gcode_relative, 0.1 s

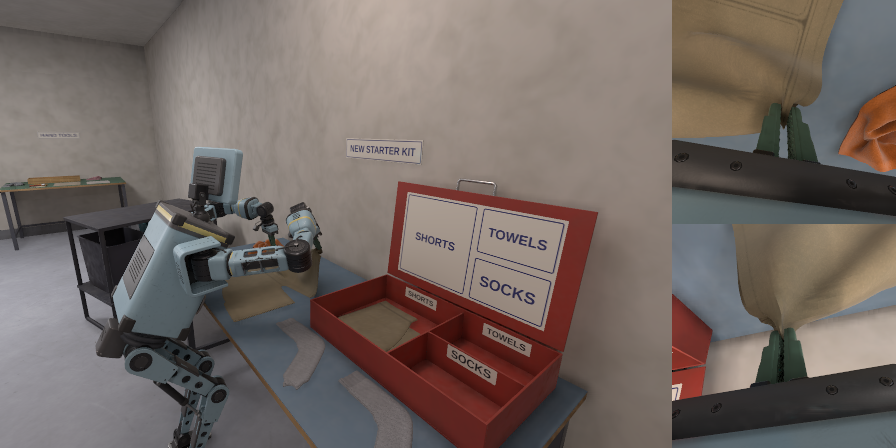R 602 -192 1042, 47 0 -88, -1 100 0, 3. L 549 179 960, 18 -1 -98, 1 100 -1, 10. Base. Camera -247 -1450 1561, 58 77 -26, 80 -60 1

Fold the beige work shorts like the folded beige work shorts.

T1 G91 G1 X-10.7 Y-0.3 Z6.5 A0.0 B-0.5 C0.0 S0.0
T2 G91 G1 X-7.0 Y0.1 Z4.4 A-0.4 B-0.8 C0.0 S5.5
